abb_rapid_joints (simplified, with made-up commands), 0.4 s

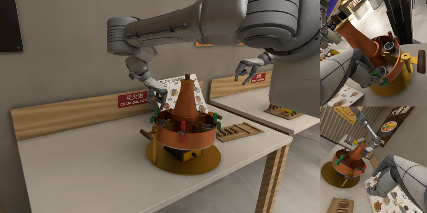R joints 33 89 -63 98 -10 41 72, 542 -363 320, 17 38 -91, 38 83 42, 22, tips 14 24 134, 17 77 136, 7 47 80, -11 44 71. L joints 75 35 -81 70 123 -74 -93, 642 96 212, 2 2 -100, 68 74 3, 4, tips 16 -36 134, 17 -63 135, 7 -49 68, -11 -46 60. Torso joints 861. Base. Camera -165 647 577, 77 -54 -34, -57 -82 3
T_ROB_R: MoveAbsJ [32.5,88.9,-63.3,98.1,-10.4,40.8,72.2], v10, fine, tool0;
T_ROB_R: g_MoveTo 21.5;
T_ROB_R: Set_thumb [14.2,24.2,134.4];
T_ROB_R: Set_index [16.5,77.0,135.7];
T_ROB_R: Set_middle [6.8,46.8,80.1];
T_ROB_R: Set_ring [-10.8,43.9,71.4];
T_ROB_L: MoveAbsJ [75.1,34.7,-81.1,69.5,122.9,-74.3,-92.9], v10, fine, tool0;
T_ROB_L: g_MoveTo 3.6;
T_ROB_L: Set_thumb [16.2,-36.0,133.7];
T_ROB_L: Set_index [17.3,-62.9,135.0];
T_ROB_L: Set_middle [7.2,-48.7,68.1];
T_ROB_L: Set_ring [-11.1,-46.4,60.1];
Set_torso [861.1];
Set_base [0.0,0.0,0.0];

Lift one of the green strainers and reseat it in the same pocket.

T_ROB_R: MoveAbsJ [32.6,89.1,-63.3,98.2,-10.4,40.9,72.4], v10, fine, tool0;
T_ROB_R: g_MoveTo 21.4;
T_ROB_R: Set_thumb [14.4,24.4,134.1];
T_ROB_R: Set_index [16.3,77.0,135.6];
T_ROB_R: Set_middle [6.8,46.9,80.3];
T_ROB_R: Set_ring [-10.8,43.8,71.5];
T_ROB_L: MoveAbsJ [76.3,35.3,-82.3,70.4,124.3,-73.7,-92.7], v20, fine, tool0;
T_ROB_L: g_MoveTo 7.8;
T_ROB_L: Set_thumb [15.6,-32.6,133.8];
T_ROB_L: Set_index [16.8,-67.2,135.1];
T_ROB_L: Set_middle [7.1,-48.7,68.1];
T_ROB_L: Set_ring [-11.0,-45.6,60.8];
Set_torso [859.4];
Set_base [0.1,0.0,0.0];
